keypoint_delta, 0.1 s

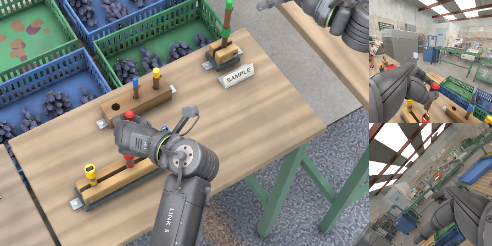R 148 787 743, -100 5 -4, -5 -1 100, 81, tips 13 -10 103, 18 89 104, 3 90 105, -11 90 102, -24 88 86. L -88 991 582, -16 65 75, 98 19 4, 6, tips 14 -27 104, 14 -53 105, 6 -38 53, -8 -36 47, -17 -33 44. Camera 1238, 2 87 50, 100 -2 0

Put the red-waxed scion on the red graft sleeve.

R500500500500500500500500500 L504505499494499499506502499t501490496i501510497r500500500l500500500
